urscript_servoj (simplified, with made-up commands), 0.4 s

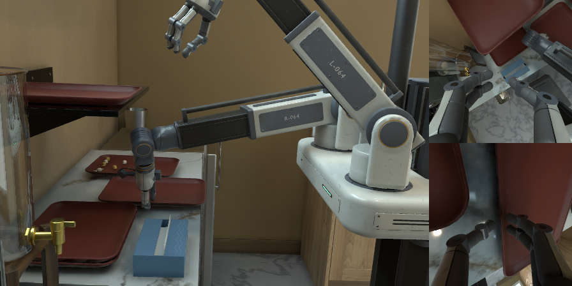R joints -11 79 182 -26 -86 105, 629 -167 36, -1 -46 -89, -1 -89 46, 17, tips 0 -18 145, 12 17 147, -12 17 147. L joints -12 136 99 -7 -109 58, 520 104 519, 46 3 -89, -56 -76 -32, 26, tips 0 23 146, 12 -21 146, -12 -20 147. Torso joints 715. Camera 463 1112 537, -3 -97 -23, -100 2 4
right: servoj([-0.1946, 1.3857, 0.182, -0.4619, -1.5059, 1.8343])
right: rq_move(220)
right: set_thumb([0.000, -0.018, 0.145])
right: set_index([0.012, 0.017, 0.147])
right: set_middle([-0.012, 0.017, 0.147])
left: servoj([-0.2013, 2.3673, 0.099, -0.1265, -1.8979, 1.0097])
left: rq_move(202)
left: set_thumb([0.000, 0.023, 0.146])
left: set_index([0.012, -0.021, 0.146])
left: set_middle([-0.012, -0.020, 0.147])
set_torso([0.715])

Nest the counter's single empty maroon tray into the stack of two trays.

right: servoj([-0.1868, 1.3693, 0.183, -0.4633, -1.4877, 1.8348])
right: rq_move(218)
right: set_index([0.012, 0.017, 0.146])
right: set_middle([-0.012, 0.017, 0.146])
left: set_thumb([0.000, 0.023, 0.145])
